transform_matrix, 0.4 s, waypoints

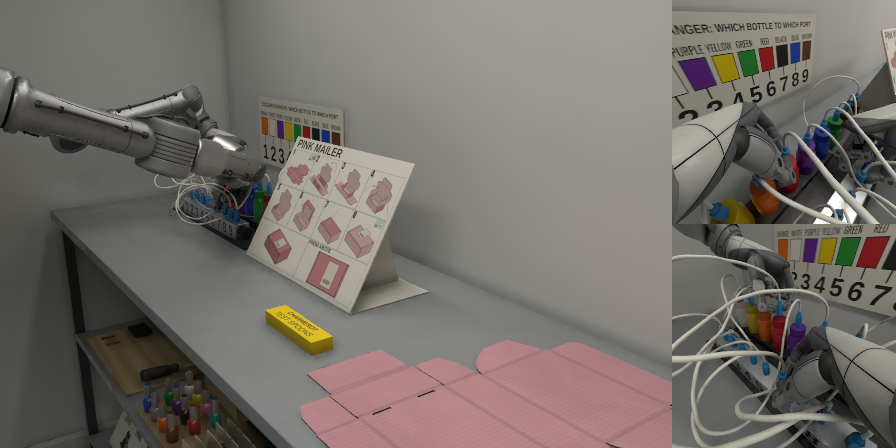R 721 161 914, -21 49 -85, 91 40 0, 0, tips 18 39 122, 19 63 124, 7 47 72, -11 46 63. L 812 250 971, -18 -48 -86, -91 41 -4, 0, tips 18 -39 122, 19 -63 123, 7 -48 71, -11 -45 63. Base. Camera 23 -1445 1361, 53 80 -28, 83 -55 -1
right matrix: -0.344 0.914 -0.213 0.721 0.774 0.405 0.487 0.161 0.532 0.003 -0.847 0.914; gripper: 0.000; thumb: 0.018 0.039 0.122; index: 0.019 0.063 0.124; middle: 0.007 0.047 0.072; ring: -0.011 0.046 0.063
left matrix: -0.374 -0.911 -0.177 0.812 -0.775 0.411 -0.479 0.250 0.509 -0.042 -0.860 0.971; gripper: 0.000; thumb: 0.018 -0.039 0.122; index: 0.019 -0.063 0.123; middle: 0.007 -0.048 0.071; ring: -0.011 -0.045 0.063
base: 0.000 0.000 0.000

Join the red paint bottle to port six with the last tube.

right matrix: -0.343 0.915 -0.214 0.721 0.774 0.404 0.488 0.161 0.533 0.002 -0.846 0.912; thumb: 0.019 0.053 0.117; index: 0.021 0.050 0.117; middle: 0.007 0.048 0.069; ring: -0.011 0.047 0.061
left matrix: -0.373 -0.911 -0.179 0.812 -0.775 0.412 -0.479 0.250 0.510 -0.040 -0.859 0.968; thumb: 0.019 -0.051 0.118; index: 0.021 -0.053 0.119; middle: 0.007 -0.049 0.069; ring: -0.011 -0.046 0.061
